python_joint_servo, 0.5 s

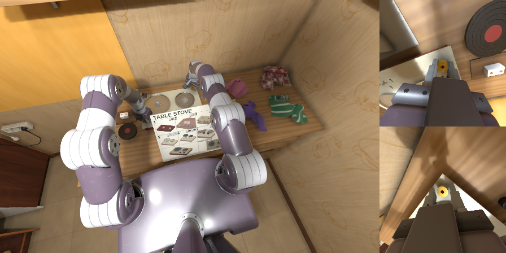R joints 1 79 6 36 1 44 41, 688 -200 79, 26 0 -97, -66 -73 -18, 37. L joints -7 45 31 75 0 29 155, 500 133 75, 1 0 -100, 53 85 0, 26. Torso joints 774. Base. Camera 8 -16 831, 46 -11 -88, -23 -97 0
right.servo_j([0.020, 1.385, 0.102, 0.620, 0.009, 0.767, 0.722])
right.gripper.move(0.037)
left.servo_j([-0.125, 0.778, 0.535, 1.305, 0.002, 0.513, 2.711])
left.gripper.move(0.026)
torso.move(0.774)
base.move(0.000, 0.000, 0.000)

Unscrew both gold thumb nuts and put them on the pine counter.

right.servo_j([0.017, 1.392, 0.098, 0.613, 0.002, 0.773, 0.233])
right.gripper.move(0.016)
left.servo_j([-0.125, 0.781, 0.533, 1.303, 0.001, 0.516, 2.712])
left.gripper.move(0.016)
